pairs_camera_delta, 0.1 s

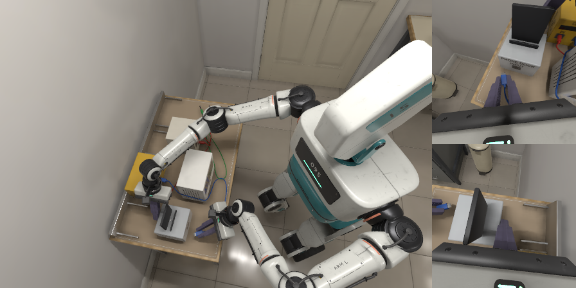R -243 294 1071, -6 79 61, -98 -16 12, 0. L -61 351 1046, -59 51 63, -26 -85 45, 16. Camera 1142, -4 -47 -88

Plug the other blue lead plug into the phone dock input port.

R: position x=+3 y=+1 z=-1 rotation rx=+0.0 ry=+0.2 rz=-0.5 | L: position x=-4 y=-6 z=+6 rotation rx=-0.1 ry=+3.8 rz=+8.2 grip=-7
